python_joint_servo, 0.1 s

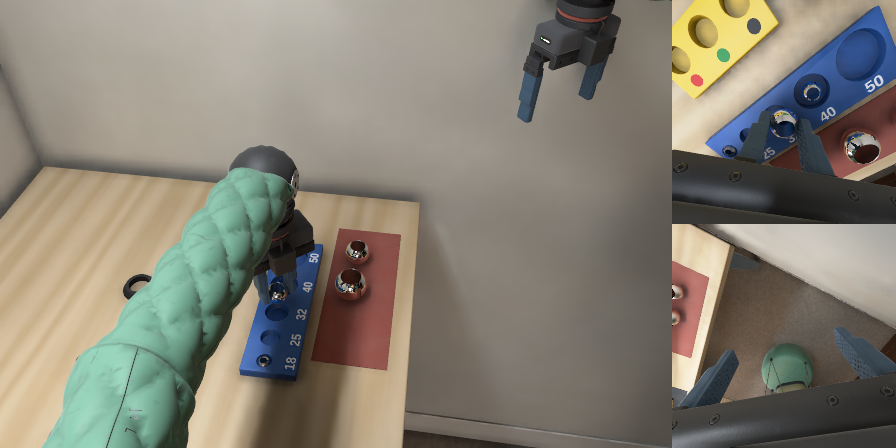R joints 112 36 -95 89 -73 98 -126, 830 -151 273, 0 0 -100, 0 -100 0, 110. L joints 106 43 -111 87 102 -80 42, 886 286 55, 1 -2 -100, 2 -100 2, 31. Torso joints 549. Camera 329 502 734, 64 -36 -68, -50 -87 0
right.servo_j([1.956, 0.625, -1.660, 1.559, -1.268, 1.708, -2.202])
right.gripper.move(0.110)
left.servo_j([1.855, 0.750, -1.940, 1.523, 1.789, -1.390, 0.740])
left.gripper.move(0.031)
torso.move(0.549)

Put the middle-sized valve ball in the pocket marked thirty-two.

right.servo_j([1.956, 0.624, -1.660, 1.558, -1.268, 1.708, -2.203])
left.servo_j([1.857, 0.765, -1.942, 1.541, 1.784, -1.401, 0.743])
left.gripper.move(0.025)
